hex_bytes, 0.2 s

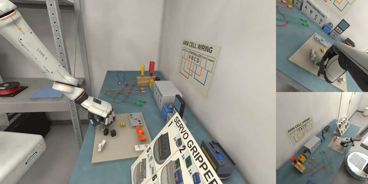R -169 487 575, 0 100 0, 98 0 17, 0, tips 25 55 154, 27 77 156, 9 62 96, -14 58 86, -30 57 77. Base. Camera 518, 2 44 90, 100 -4 0

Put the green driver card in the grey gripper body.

7FE8077F0800800800FF68008008008008008008008007EC8018027ED8008037EF800800800
